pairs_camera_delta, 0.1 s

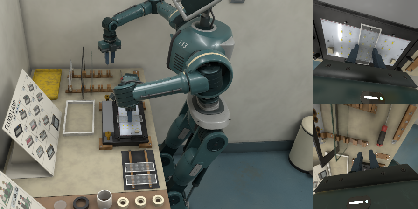R -249 -230 1887, -8 80 59, 83 -28 48, 20. L -132 59 1724, -7 80 59, -12 -60 79, 40. Base. Camera 1124, 7 -80 -59

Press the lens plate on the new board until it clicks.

R: position x=+0 y=+0 z=+0 | L: position x=+0 y=+5 z=+4 | base forward=+0 left=+0 turn_left=+0.0
